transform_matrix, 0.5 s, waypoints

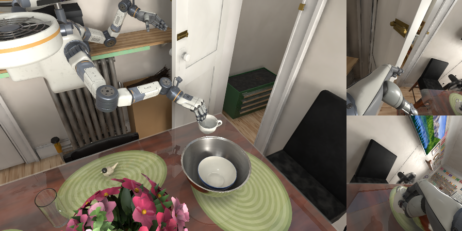R 491 -532 129, 29 -35 -89, 56 -69 46, 0, tips 21 44 121, 20 56 125, 4 48 124, -12 49 121, -27 51 109. L 511 27 349, 12 -83 -54, -98 -17 4, 96, tips 15 12 123, 21 -106 124, 4 -106 125, -13 -107 122, -28 -104 102. Camera 34 -1181 807, 33 69 -65, 90 -43 0
right matrix: 0.777 0.558 0.292 0.491 0.630 -0.693 -0.350 -0.532 0.007 0.456 -0.890 0.129; gripper: 0.000; thumb: 0.021 0.044 0.121; index: 0.020 0.056 0.125; middle: 0.004 0.048 0.124; ring: -0.012 0.049 0.121; little: -0.027 0.051 0.109
left matrix: 0.126 -0.985 0.120 0.511 -0.529 -0.169 -0.831 0.027 0.839 0.042 -0.543 0.349; gripper: 0.096; thumb: 0.015 0.012 0.123; index: 0.021 -0.106 0.124; middle: 0.004 -0.106 0.125; ring: -0.013 -0.107 0.122; little: -0.028 -0.104 0.102

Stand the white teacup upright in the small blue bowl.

right matrix: 0.811 0.516 0.275 0.463 0.585 -0.721 -0.372 -0.601 0.006 0.462 -0.887 0.198; thumb: 0.017 0.076 0.102; index: 0.020 0.034 0.113; middle: 0.005 0.034 0.116; ring: -0.012 0.046 0.119; little: -0.027 0.050 0.109
left matrix: 0.126 -0.985 0.120 0.511 -0.530 -0.169 -0.831 0.027 0.839 0.042 -0.543 0.349
